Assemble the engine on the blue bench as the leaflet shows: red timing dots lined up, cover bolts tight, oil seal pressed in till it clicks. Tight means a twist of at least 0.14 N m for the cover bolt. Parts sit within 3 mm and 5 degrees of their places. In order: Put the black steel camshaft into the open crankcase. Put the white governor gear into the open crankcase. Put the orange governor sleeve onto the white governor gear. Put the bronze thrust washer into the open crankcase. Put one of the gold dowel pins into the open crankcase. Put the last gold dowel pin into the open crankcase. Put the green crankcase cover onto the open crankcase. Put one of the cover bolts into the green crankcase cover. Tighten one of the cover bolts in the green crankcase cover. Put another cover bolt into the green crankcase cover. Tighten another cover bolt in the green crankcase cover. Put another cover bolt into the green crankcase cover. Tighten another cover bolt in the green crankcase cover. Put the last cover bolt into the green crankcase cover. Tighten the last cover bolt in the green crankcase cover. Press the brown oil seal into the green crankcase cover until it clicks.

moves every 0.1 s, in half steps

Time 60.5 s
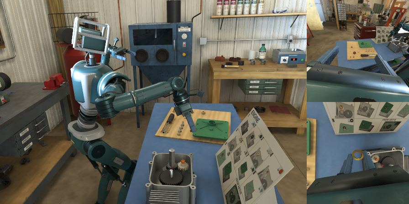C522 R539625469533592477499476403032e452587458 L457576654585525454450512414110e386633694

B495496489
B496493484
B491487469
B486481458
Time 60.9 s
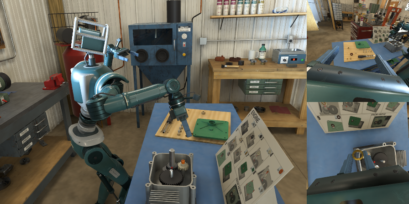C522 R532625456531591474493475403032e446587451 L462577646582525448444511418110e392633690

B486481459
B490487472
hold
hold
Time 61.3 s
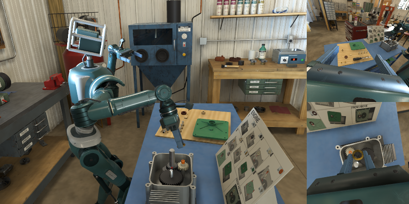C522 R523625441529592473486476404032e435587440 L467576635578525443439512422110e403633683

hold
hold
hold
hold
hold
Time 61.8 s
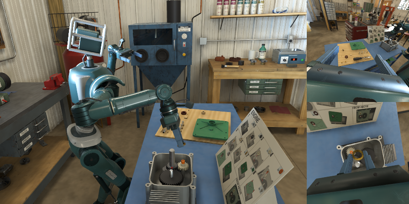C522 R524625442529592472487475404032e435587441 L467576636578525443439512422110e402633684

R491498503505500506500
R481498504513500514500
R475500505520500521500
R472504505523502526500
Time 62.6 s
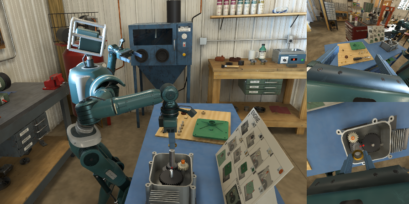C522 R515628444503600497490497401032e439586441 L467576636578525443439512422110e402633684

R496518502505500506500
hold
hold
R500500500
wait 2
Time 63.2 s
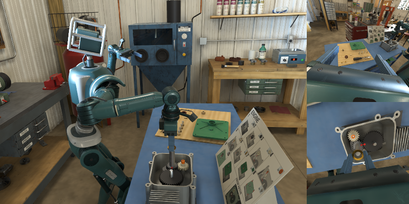C522 R514630445500600499490499401032e440586441 L467576636578525443439512422110e402633684

hold
hold
R502500501
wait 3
R500506500502500501500e506508499
R500514500
R500518500502500501500
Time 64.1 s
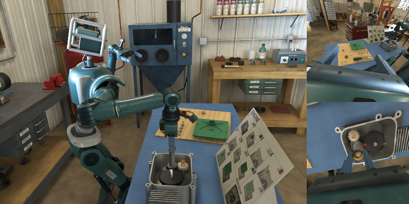C522 R514631445499600500490500401032e440587440 L467576636578525443439512422110e402633684

R500518500
R500524500
R502536501
R500540500
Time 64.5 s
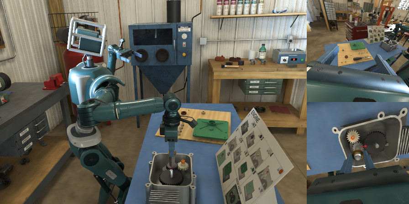C522 R514637445499600500490500401032e440587440 L467576636578525443439512422110e402633684

R500540500
R500540500
R500540500e498512499
R499534502
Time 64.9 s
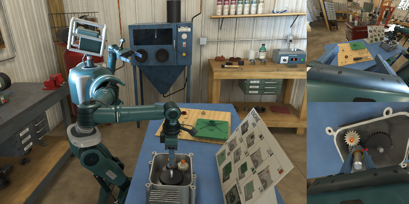C522 R514646445499600500490500401032e440588440 L467576636578525443439512422110e402633684

R502526501
R500520500
R500516500
hold
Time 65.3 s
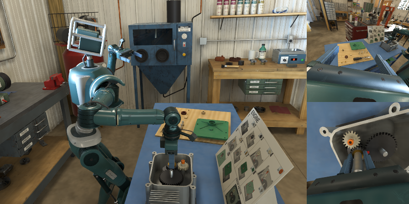C522 R514650445499600500490500401032e440589440 L467576636578525443439512422110e402633684

hold
hold
R500502500
R500502500500500500510
R500502500500500500509
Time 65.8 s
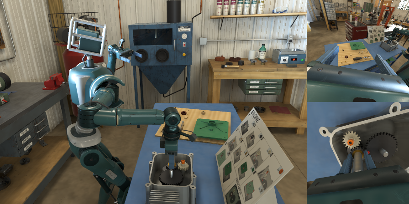C522 R514650445499600500490500401039e440589440 L467576636578525443439512422110e402633684

hold
hold
R500486500
R500460500
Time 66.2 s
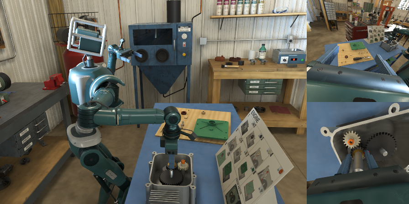C522 R514648445499600500490500401041e440589440 L467576636578525443439512422110e402633684

R500434500
R500418500e504494501
R503418514e507496500
R510428538499498497500e517498500
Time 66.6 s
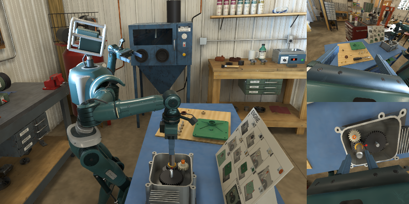C522 R515632447500600500490500401041e440587440 L467576636578525443439512422110e402633684

R520448565496494495497
R533472589492490490500
R541490602490488486500
R548498603488488482500
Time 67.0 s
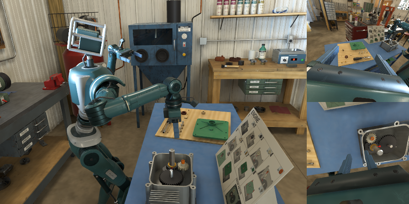C522 R522626466508599494497494400038e448587441 L467576636578525443439512422110e402633684

R550500600488488479496
R551500601492486477500e568512511
R551502601494484477500e575520515
R553504602496484478500
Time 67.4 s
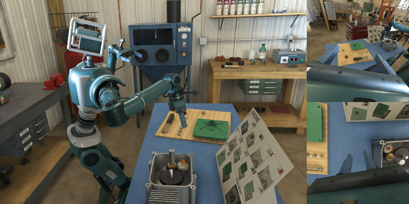C522 R533626488526596489506487401034e463589443 L467576636578525443439512422110e402632684

R550504603498484482497
R546508605502484487500
R543508607505482489500
R540510608506482495500
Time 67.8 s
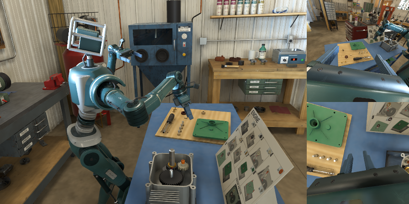C522 R543628510536593494517487402031e481593451 L467576636578525443439512422110e402633684

R534510609508482498497
R530512611508480498500
R524512614508480498500
R516514613509482501500
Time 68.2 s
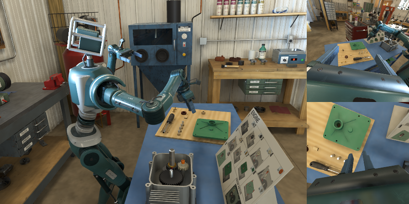C522 R549630535536593505531493405028e498598464 L467576636578525443439512422110e402632684

R509516613509482501496
R502518613507482500500
R495518613507482500500
R487520613506482502500
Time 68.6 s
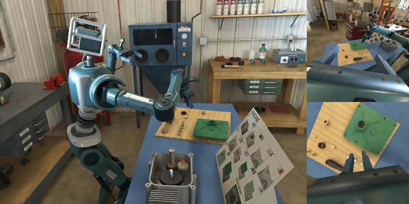C522 R548634559533593514543498410024e509603479 L467576636578525443439512422110e402632684

R480522610503482507500
R472524607498482513500
R466524605496484517497e530506597
R462526605492484519500
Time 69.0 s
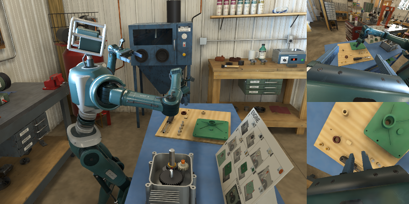C522 R542640582522596515554501416021e517606499 L467576636578525443439512422110e402633684

R461528602488486521500
R459532598485486521500
R462534598485486519500
R464538597486486517500
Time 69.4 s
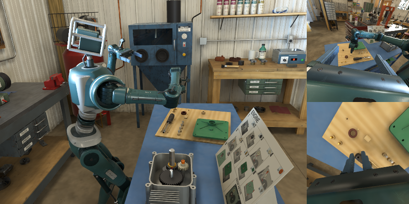C522 R534646603506600506562501422021e518607524 L467576636578525443439512422110e402632684

R471544594488490514500
R480554593492492509500
R488560574495494504500
R494560547
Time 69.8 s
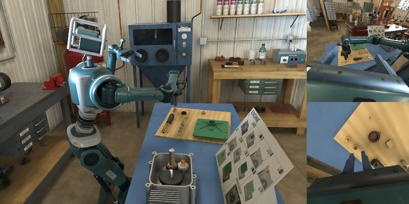C522 R529658621499600499567500425021e513609547 L467576636578525443439512422110e402632684

R501544520
R503522507
hold
R500502500500500500500
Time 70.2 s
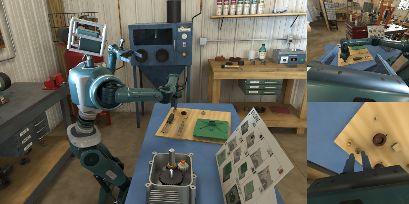C522 R529662623500600500567500425021e511611550 L467576636578525443439512422110e402633684

R501500498
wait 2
R501512498
R501524498
R501526498
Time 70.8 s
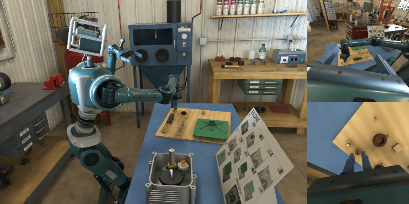C522 R530665622500600500567500425021e511612550 L467576636578525443439512422110e402633684

R500520500
R500512500
hold
hold
R500500500500500500479
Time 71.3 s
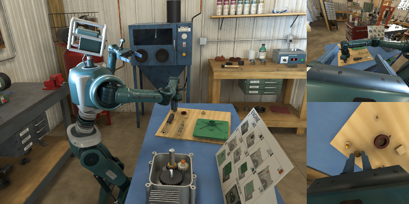C522 R530668622500600500567500425021e510613550 L467576636578525443439512422110e402633684

hold
hold
hold
hold
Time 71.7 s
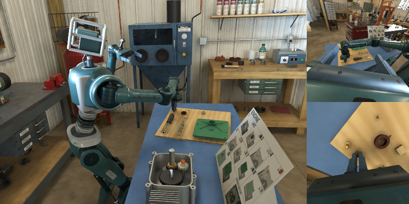C522 R530668622500600500567500425007e510613550 L467576636578525443439512422110e402633684

hold
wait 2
R500486500
R499468497
R502444487501500498500
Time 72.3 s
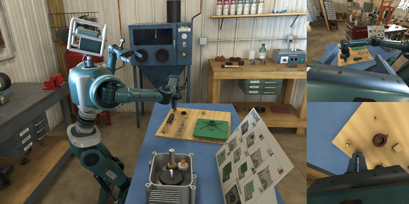C522 R530663622500600500566500425007e511612549 L467576636578525443439512422110e402633684

R505430472
R513434443505502496500
R521448417509504494500
R529462401512504489500
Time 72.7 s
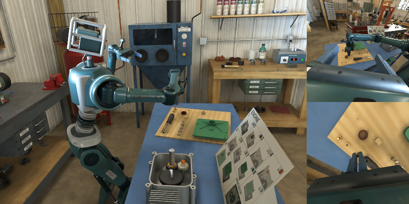C522 R533650608505600505565501424007e517608535 L467576636578525443439512422110e402633684

R535470400513504485500
R541474399513504482500
R542476400511504481500
R543476399511506481500
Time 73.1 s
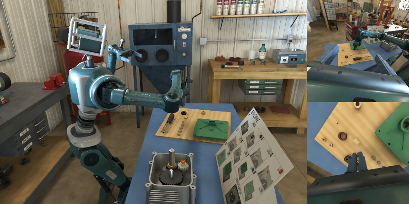C522 R542644587519597514563499422007e518607510 L467576636578525443439511422110e402633684

R543478399509506480500
R545480397506506480500
R543482396501506481500
R538482395497508486500
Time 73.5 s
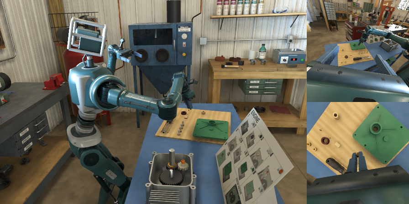C522 R551640564533593517559494419007e513605487 L467576636578525443439511422110e402633684

R534484395494508491500
R530486390491508496500
R526486389490508498500
R521486388490508498500
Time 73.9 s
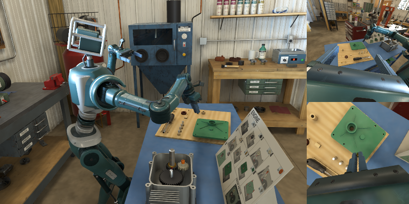C522 R557637541537593509553487417007e504602472 L467576636578525443439512422110e402633684

R514488388488508499500
R508488386488508499500
R504488386488508499500
R496490386488508499500
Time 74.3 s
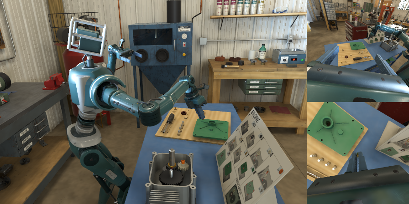C522 R559634516538593499549480415007e494598460 L467576636578525443439512422110e402633684

R492492385487508501500
R486492386489508502500
R480492389489508505500
R474492390492508509500
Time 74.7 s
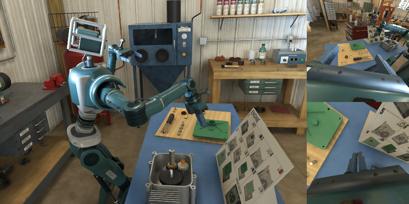C522 R555633492535593490544474414007e481593450 L467576636578525443439512422110e402633684

R470494389494508513500
R466496391499508516500e447490475
R462498393501506520500e452492481
R461500395504506522500e457492485
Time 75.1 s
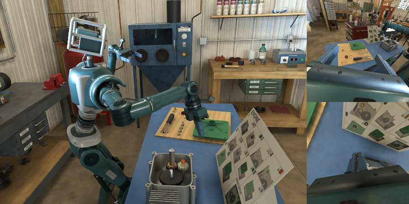C522 R548632469522597488543479412007e469590445 L467576636578525443439512422110e402633684

R458500396507506522500
R458500396510506521500
R460504397510504521500
R461506398509504518500
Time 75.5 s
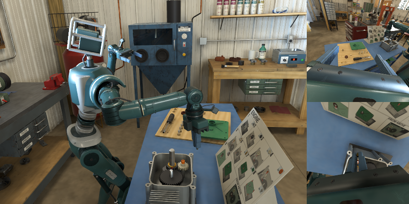C522 R539632447506600495542493410007e462588443 L467576636578525443439512422110e402633684

R465508396509504516500
R471514395508504510500
R478522402504502505500
R487532428
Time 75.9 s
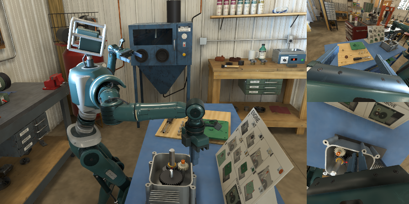C522 R533636425500600501540501408007e460587443 L467576636578525443439512422110e402633684

R494538457e503508499
R500528483e503508499
R501512496e501508498
Re503502499
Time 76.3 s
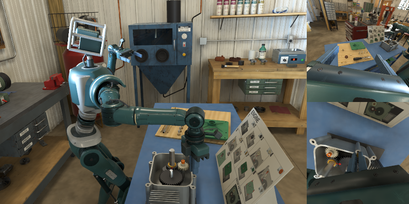C522 R533641422500600500540500408007e461589443 L467576636578525443439511422110e402632684

hold
R502500501
hold
R500500500
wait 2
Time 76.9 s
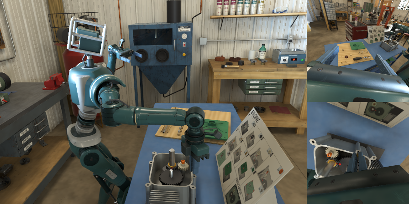C522 R533641422500600500540500408007e461589443 L467576636578525443439512422110e402633684

R500504500
R501508498
R501510498
R501510498
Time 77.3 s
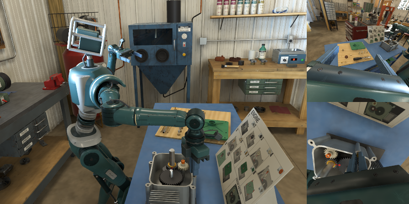C522 R533643421500600500540500408007e461589443 L467576636578525443439512422110e402633684

R500510500
R500510500
R500512500
R500510500
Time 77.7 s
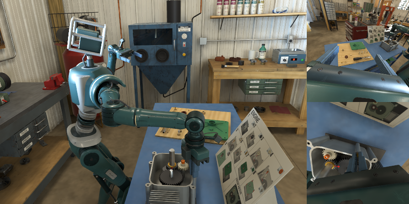C522 R533645421500600500540500408007e461589443 L467576636578525443439512422110e402633684

R500506500
hold
hold
R500502500502500501510
R500502500502500501509
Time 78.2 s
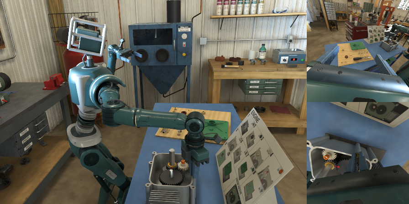C522 R533645421500600500540500408014e461589443 L467576636578525443439512422110e402633684

hold
hold
R501486506
R502462511
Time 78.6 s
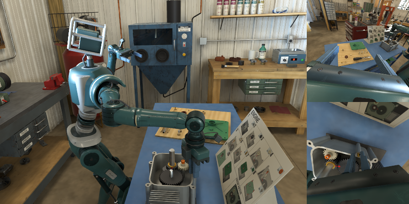C522 R533643422500600500540500408016e461589443 L467576636578525443439512422110e402633684

R505454535497500498500
R513464572495500494500
R522478598493500493500
R529488605491500489500
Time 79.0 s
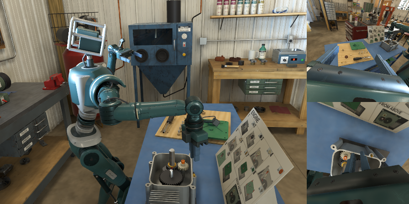C522 R537636438504600496540494409016e459587442 L467576636578525443439512422110e402633684

R535494604491500484503e509508501
R536496603491500482500
R539496602490498479500
R541498606493498478500
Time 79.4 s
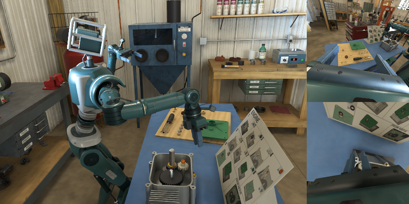C522 R545635460519597488539481410019e462588443 L467576636578525443439512422110e402632684

R541500606496498478500
R539502605498498479500
R536502605501498481500
R535502607505498486500
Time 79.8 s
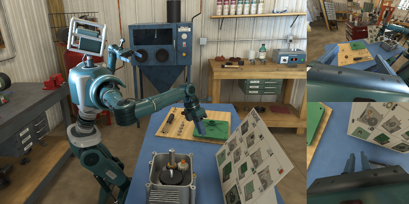C522 R553636483533594487537475410019e472591446 L467576636578525443439512422110e402633684

R533504608507498490500
R529504610510496492500
R526506610511496495500
R520506611513496499500
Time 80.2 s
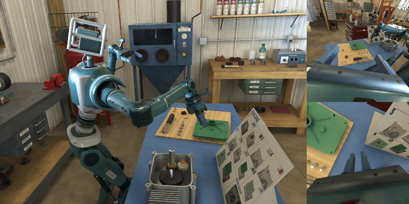C522 R559637507537593494538479410019e486595454 L467576636578525443439512422110e402633684

R516508613513496499500
R511508614513496499500
R505508613514496500500e552514551
R500508612514498500500
